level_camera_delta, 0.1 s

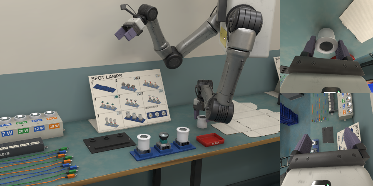R -76 253 1633, -67 60 -43, -48 10 87, 94. L 341 690 1692, 1 100 0, 80 -1 -60, 58. Base. Camera 746, 0 31 95, 100 -1 0

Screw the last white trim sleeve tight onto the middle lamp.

R500500500 L499460500500500500494
